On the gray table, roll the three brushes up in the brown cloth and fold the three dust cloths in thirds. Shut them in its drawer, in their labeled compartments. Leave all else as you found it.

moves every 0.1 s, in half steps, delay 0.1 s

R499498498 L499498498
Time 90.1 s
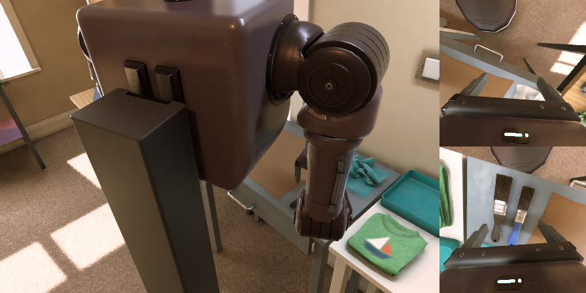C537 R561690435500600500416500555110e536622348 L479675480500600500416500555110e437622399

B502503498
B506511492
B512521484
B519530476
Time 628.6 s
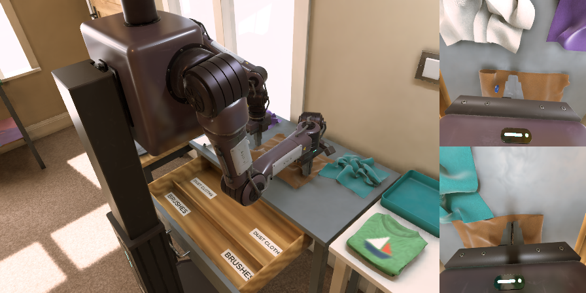C537 R560697461500600500421500439002e500641395 L522697512500600500580500560000e465585533

R489472492501500498500 L489470492502500497500
R489472492504500495500 L487470490502500497500
R487472490 L487472490502500497500
R492482494501500498500 L492484494
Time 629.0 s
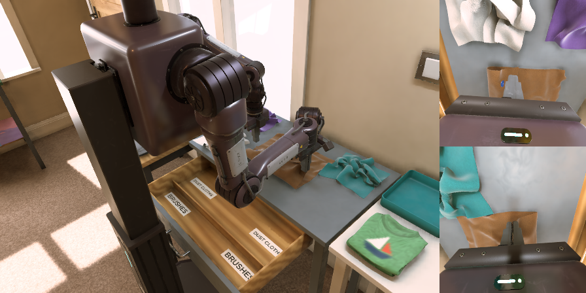C537 R558692460502600502421503439002e497642393 L520692510502600501580497560000e463582536

L497494498
hold
hold
hold
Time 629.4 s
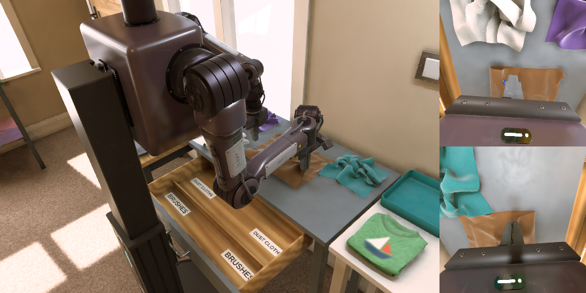C537 R558691459503600502421503439002e496642393 L520690510503600502580497560000e462581537

R486486489502500497500 L497496498501500498540
R473476482505500494500 L498494496501500498540
R467474480506500492500 L500492497500500500540
R467476480506500492500 L500492497500500500540
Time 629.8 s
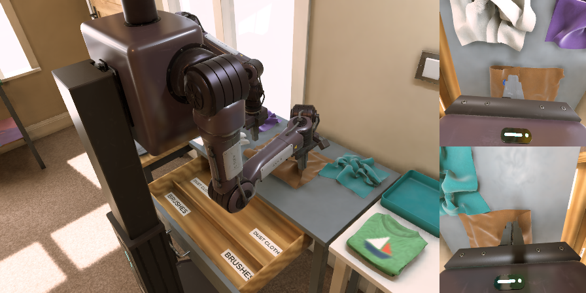C537 R553686457507600505421508440002e490643388 L520690510503600502580496560014e461581537

R471486483505502494500 L500494497500500500537
R473494487504500495500 L499496494
R474496485504500495500 L500496493
R472496484504500495500 L499494492
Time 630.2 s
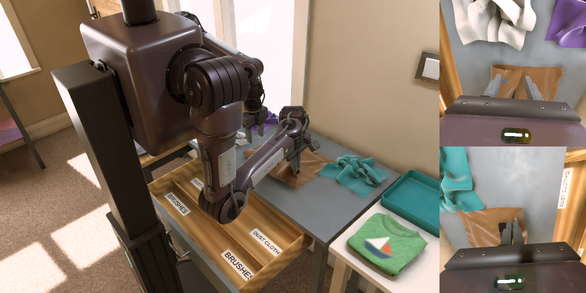C537 R547684453511599508421514440002e486642380 L520689509503600502580496560051e462581537

R471496485505500496500 L500494490
R474494485505500496500 L499496492
R482496491 L499498494
hold
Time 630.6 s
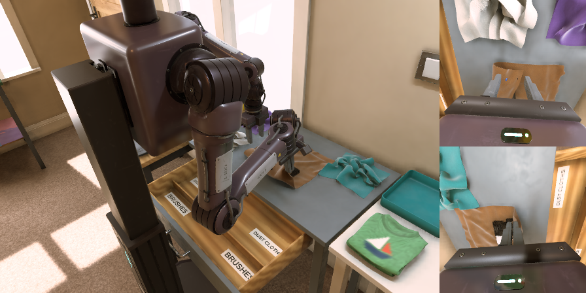C537 R542684451514598511421518441002e483641373 L520688507503600502580496560051e462581536

L498498499
hold
hold
hold
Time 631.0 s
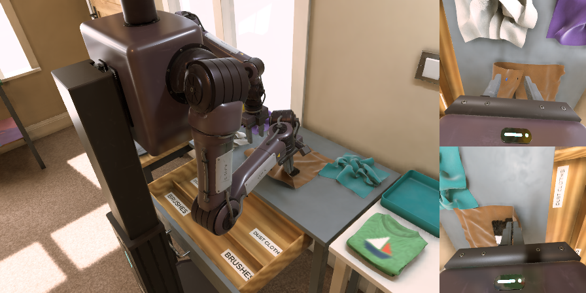C537 R542684451513598511421517441002e483641373 L520688507503600502580496560051e462581536

Re509500492
hold
R500500497e514500485
Re518498483
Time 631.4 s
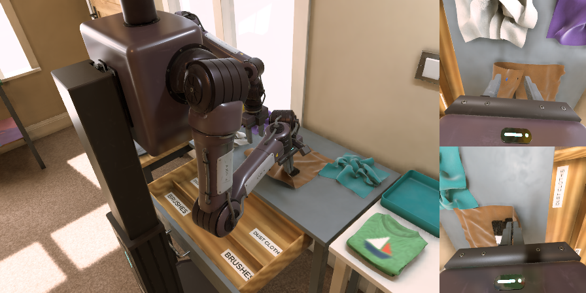C537 R542684451513598511421517441002e483641372 L520688507503600502580496560051e462581536

hold
Re518500493
hold
R498498499498500499500e522500497
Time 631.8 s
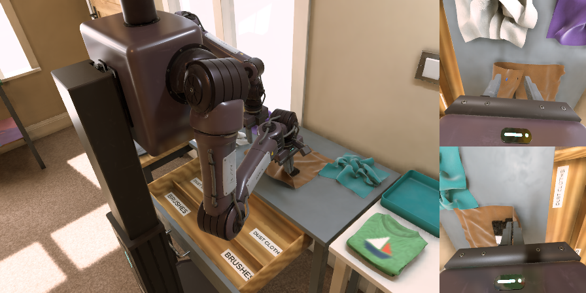C537 R542684451513598511421517441002e487641368 L520688507503600502580496560051e462581536

Re528500499
Re526500502
R498500499e524502505
Re527502508
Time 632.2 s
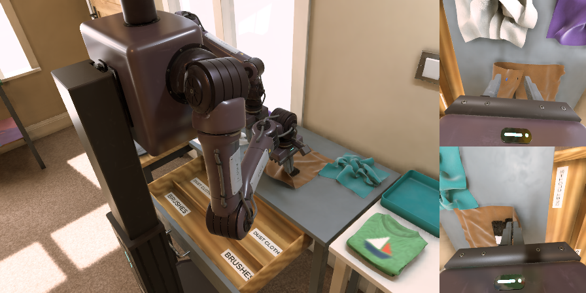C537 R542684451514599511421517441002e491641368 L520688507503600502580496560051e462581536

Re527502511
Re529500512
Re530500513
Re533500516
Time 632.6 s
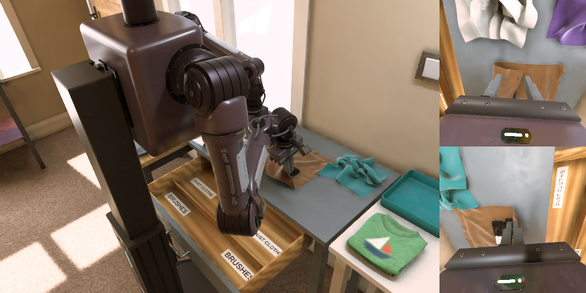C537 R543684451514598511422517441002e497641369 L520688507503600502580496560051e462581536

Re534498518 L498500499500500500496
R498504499504500508500 L511496496
R498514499510498520500 L530490490500500503500
R495522496512498527500 L543486487
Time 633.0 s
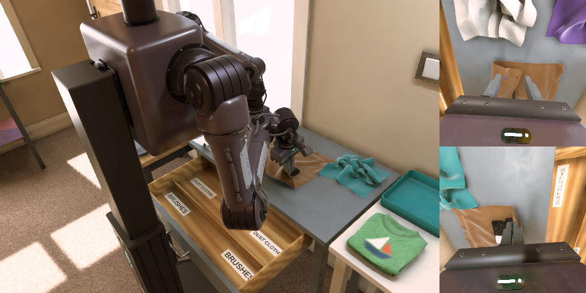C537 R543685451506599514421514441002e494642376 L523687506502600502580497560051e465581535

R496524495514498528500 L545486487499498502500
R498522496515498529500e456498574 L545488487498498503496
R497522498514498531500e483496568 L544488488498500503500
R497514498510498520500e500496546 L533490490499500502496
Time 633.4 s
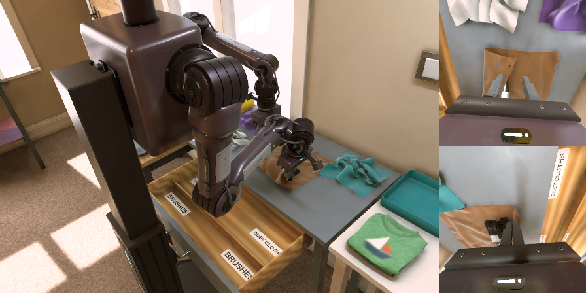C537 R542691450483595525420502440002e482642391 L533685504500600500580500561043e473581528

R497504498504498508500e504498521 L514494495500500500500
L500496497501500498496
hold
hold
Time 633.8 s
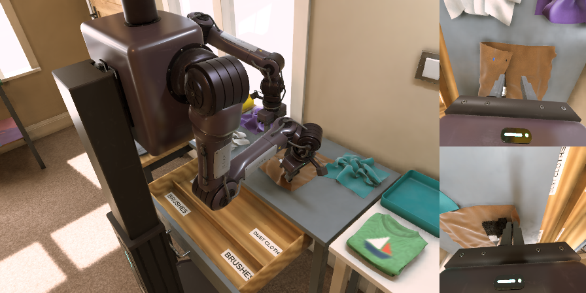C537 R542691450480594527420500440002e482642393 L535684503500600501579500561035e474580527

R500500500
Re510502503
Re520504500
Re528504496
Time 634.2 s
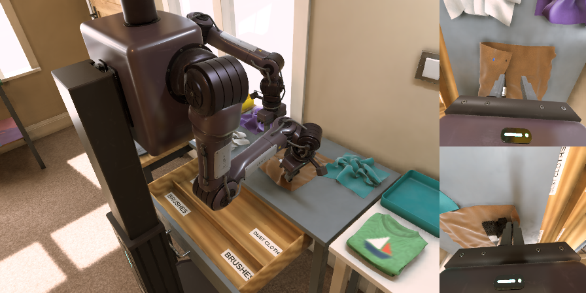C537 R542691450480594527420500440002e483642393 L535684504500600501579500561035e474580527

Re528502496
hold
hold
hold
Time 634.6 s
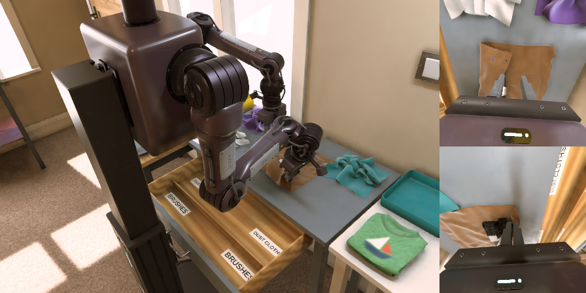C537 R542691450480594527420500440002e487642391 L535684503500600501579500561035e474580527

B497500500
B487500500
B473501500
B464501499
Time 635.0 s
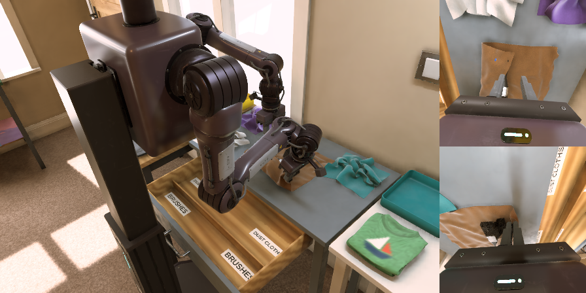C537 R540692449479594526420499440002e485642390 L533685502500600500579500561035e472580526

B466501499
B478501500
hold
hold
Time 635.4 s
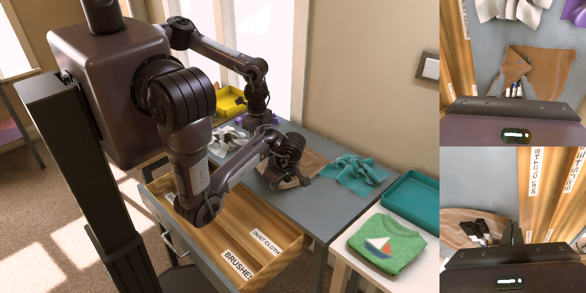C537 R527691440481594527420501440002e474642383 L521683493501600501580499561035e461581517

L510508507
hold
hold
hold
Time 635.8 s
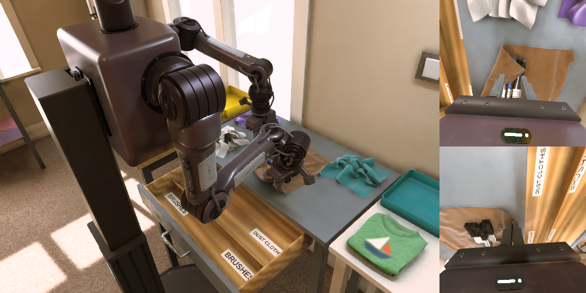C537 R530692442480594526420500440002e475642383 L524685495500600500580500561035e462581518

hold
hold
hold
hold
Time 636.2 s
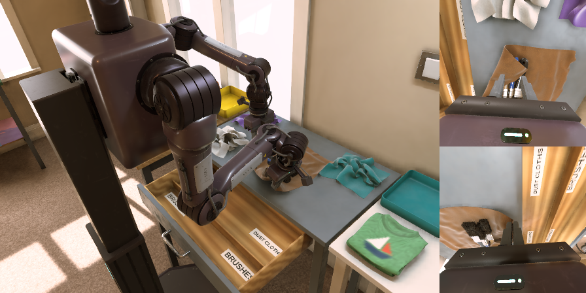C537 R529691441480594527420500440002e474642382 L523684494500600501580499561035e462580518

R497498498
hold
L507498488
L523500470
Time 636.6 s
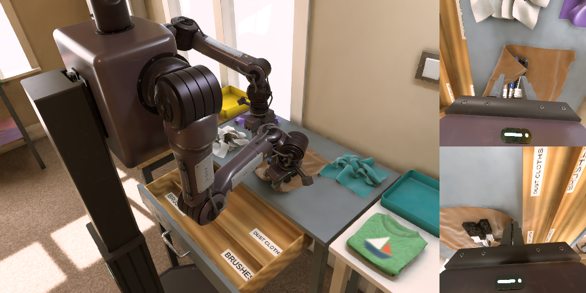C537 R529691441480594527420500440002e474642382 L523684494500600501580499561035e463581517

L537504455
L540504450
L538502451
L536502452
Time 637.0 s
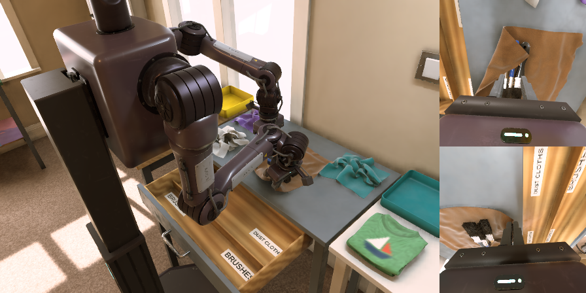C537 R530691441480594527420500440002e474642382 L532685484500600501579500561035e470583507

L528502463498502499500
L512500484
L500498497
hold
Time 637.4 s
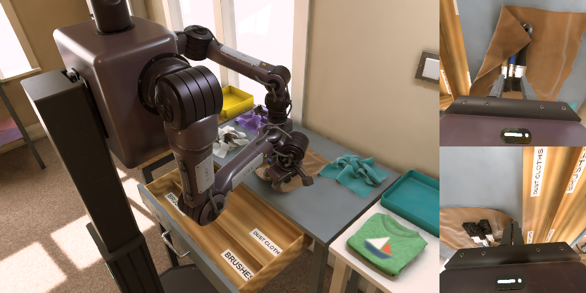C537 R529691441480594527420500440002e474642382 L536686479500600500580500560035e474584502

hold
hold
L497514500500498500496
L496532499
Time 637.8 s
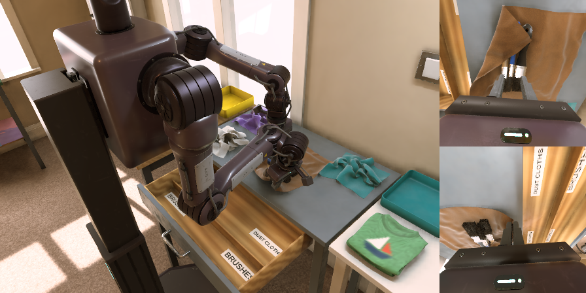C537 R529691441480594527420500440002e474642382 L536687479500600500580500560035e474585502

L494540495
L495536496
L496530499500500500496
L497524500
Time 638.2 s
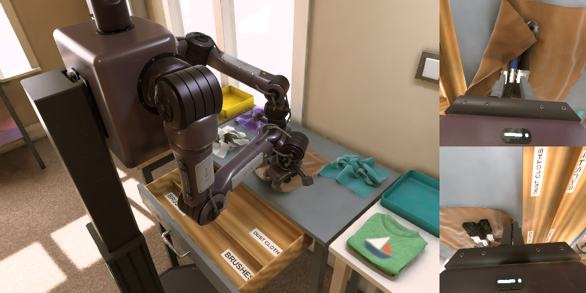C537 R529691441480594527420500440002e474642382 L536695478500600500579500561026e474590498

L497522498
L498520499
L497512500
hold
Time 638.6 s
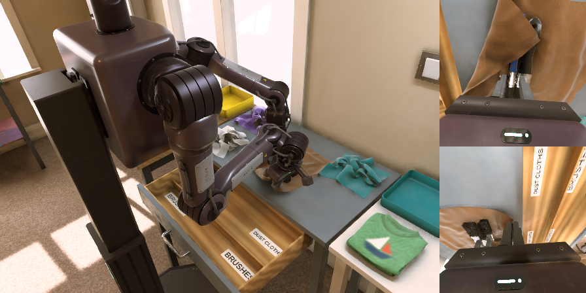C537 R529691441480594527420500440002e474642382 L536700478500600500579500561026e474593496

hold
hold
L497496500501500498497
hold
L497498500500500500500
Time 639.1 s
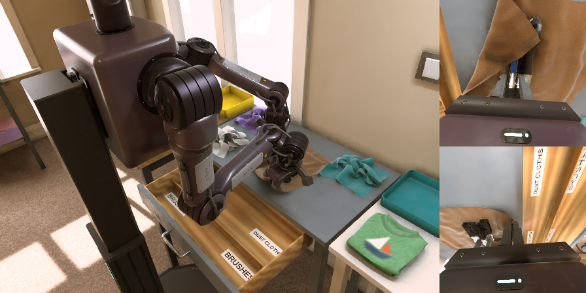C537 R529691441480594527420500440002e474642382 L536699478500600500580500561026e474592496

hold
hold
L497498498500500500497
hold
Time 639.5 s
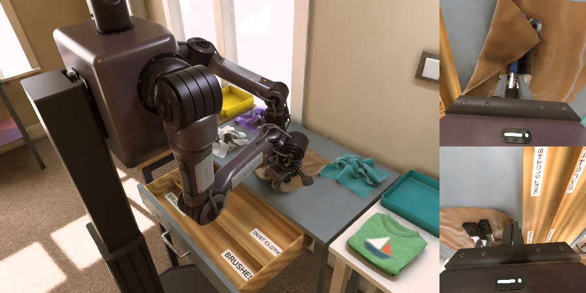C537 R529691441480594527420500440002e474642382 L536699478500600500580500561023e474592496

L497498500500500500497
hold
L497498500500500500497
hold
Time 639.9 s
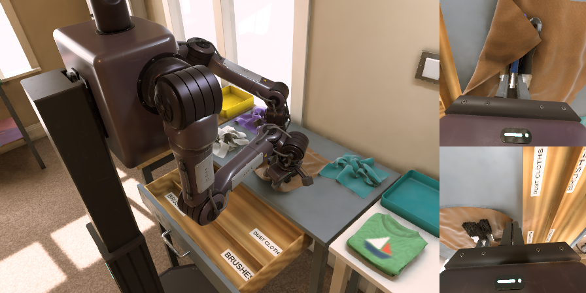C537 R529691441480594527420500440002e474642382 L536699478500600500580500561016e474592496

L498498499500500500497
hold
hold
L496498499501500498497
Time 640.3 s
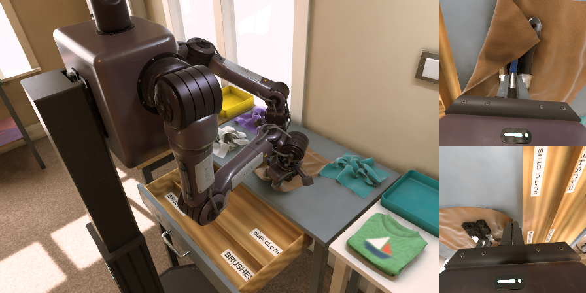C537 R529691441480594527420500440002e474642382 L536699478500600500579500561015e474592496

hold
L497498500500500500500
hold
hold
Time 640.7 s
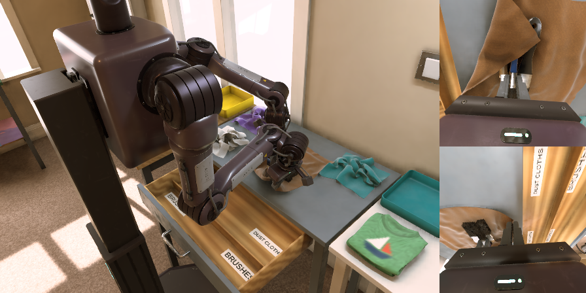C537 R529691441480594527420500440002e474642382 L536699478500600500580500561015e474592496

hold
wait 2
L497490500
L497480500
L497476500
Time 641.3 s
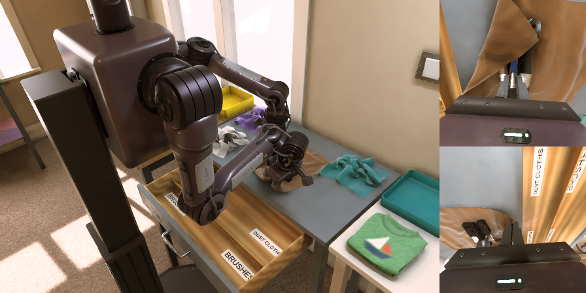C537 R529691441480594527420500440002e474642382 L536697478500600500580500561015e474591497

L496478499501500498500
L500486503506500492500e497486513
L504494505512500484500e494488518
L503496502515500481500
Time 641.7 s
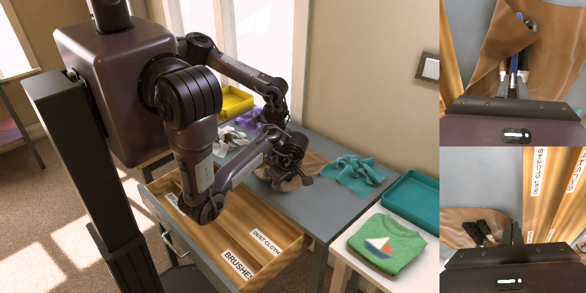C537 R529691441480594527420500440002e474642382 L536695479506600505579492560015e473588501

L505496504516500479500
L505496504516500479500
L506496502515500481500
L506496502515500481500
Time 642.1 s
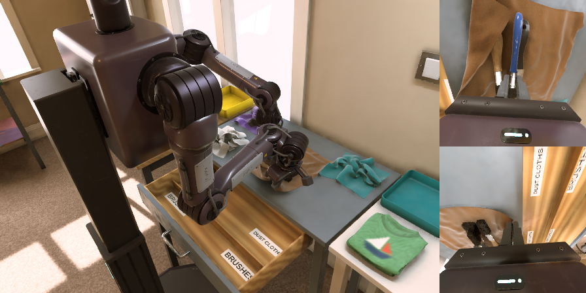C537 R529691441480594527420500440002e474642383 L538694479519597515577476559015e471588504

L505498504516500479500
L505498504516500479500
L505500504516500479500
L506502505516500479500
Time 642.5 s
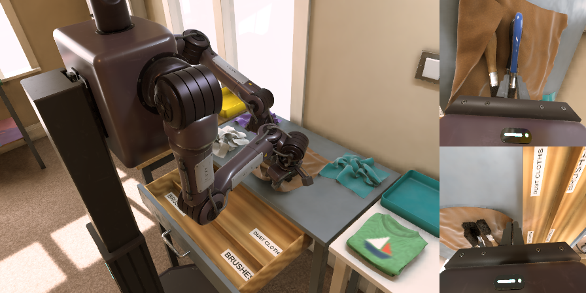C537 R529691441480594527420500440002e474642383 L540694480536589527571455554015e470589505

L508502503516500479500
L506502502517500478500e507504488
L505502504517500478500
L506500505516500479500
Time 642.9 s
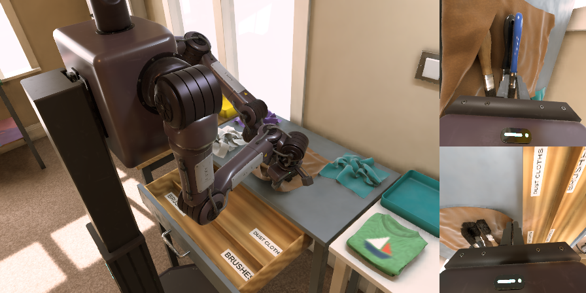C537 R529691441480594527420500440002e474642383 L541695481548580536564440548015e471590503

L505500504515500481500
L502498501510500487500
hold
hold
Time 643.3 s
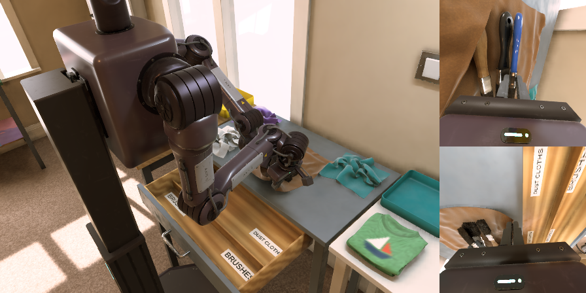C537 R529691441480594527420500440002e474642383 L543695482556571543556429543015e472592501

hold
L497500500
hold
L498502499500502500500
L497502498
L496502499
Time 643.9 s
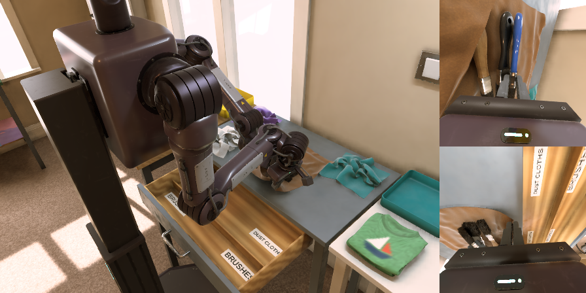C537 R529691441480594527420500440002e474642383 L543696482557571543556429542015e472592500

L497504500
hold
L497498500500500500500
hold
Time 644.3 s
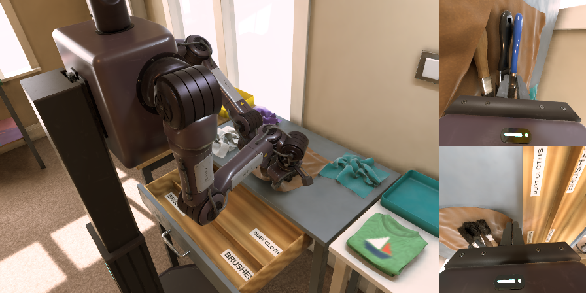C537 R529691441480594527420500440002e474642383 L542696482557570543556429542015e472592501

hold
L498498499
hold
hold
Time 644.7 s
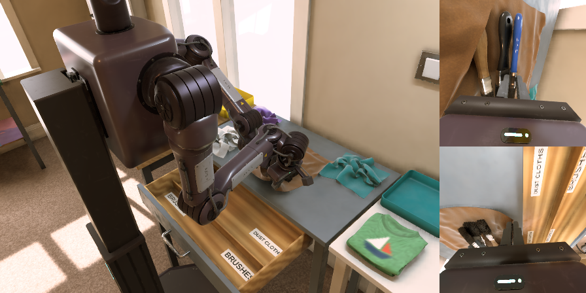C537 R529691441480594527420500440002e474642383 L543696482557570543556429542015e472592501

L498500499499500502506
hold
L497498500
hold
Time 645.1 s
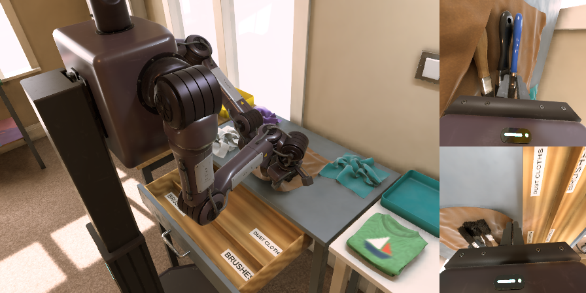C537 R529691441480594527420500440002e474642383 L543696482557571542556429543015e472592501

hold
hold
hold
hold
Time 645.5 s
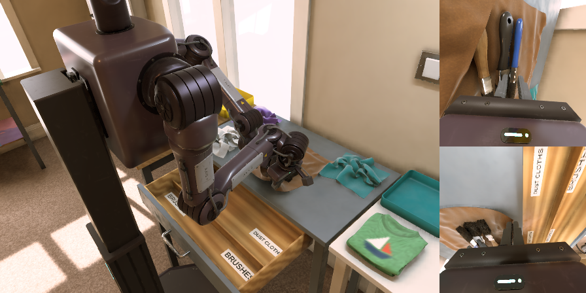C537 R529691441480594527420500440002e474642383 L543696482556571542557430543021e472592501

hold
hold
L495500496
L490500493
L486500492
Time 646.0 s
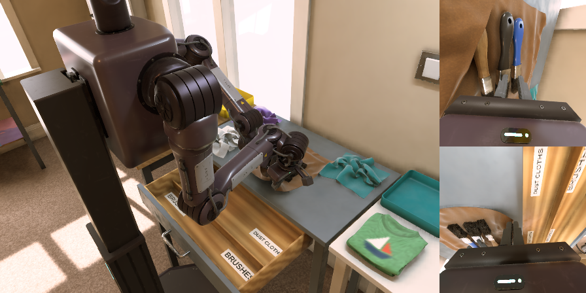C537 R529691441480594527420500440002e474642383 L542696482556571542557430543021e472592501

L488500493503498500500
L488498493
L487494490500500500500
L487494490
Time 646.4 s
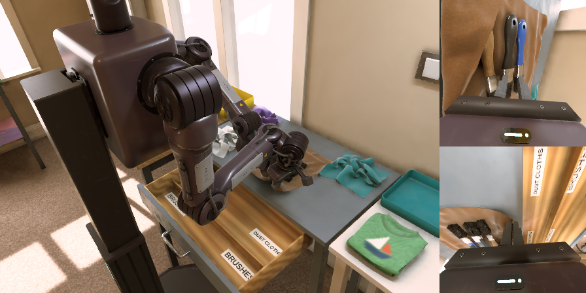C537 R529691441480594527420500440002e474642383 L540696480556570543556429542021e471593500

L488492493
L489490494496500505500
L492488497492500511500
L496488499489500514500
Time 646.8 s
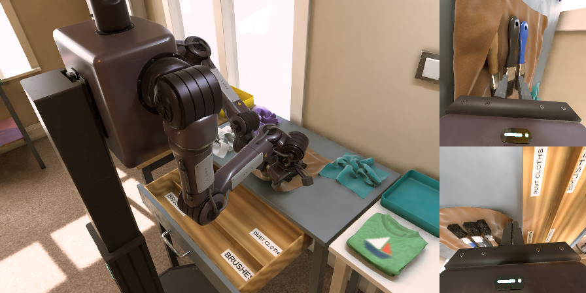C537 R529691441480594527420500440002e474642383 L538694478554573542558432544021e470592503

L494486498489500514500
L494486498490500513500
L494486498490500513500
L494486498490500513500
